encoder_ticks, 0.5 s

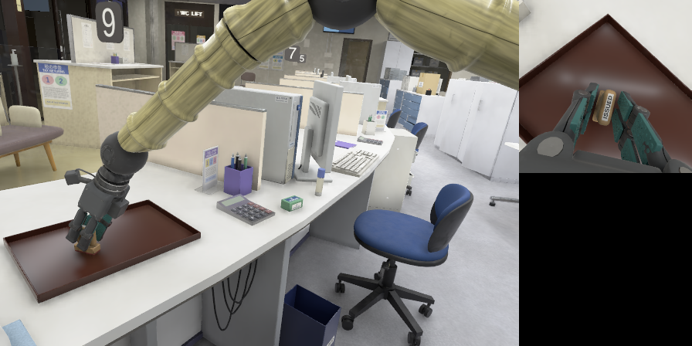R joints 112 -11 -4 65 18 -19 -12, 1045 -98 47, 47 6 -88, 12 -99 0, 34. Torso joints 563. Camera 474 377 441, 32 -89 -32, -93 -36 8
3323,1927,2005,2786,2254,1829,1907,34,563

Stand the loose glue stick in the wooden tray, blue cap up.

3324,1927,2005,2786,2254,1828,1907,52,563
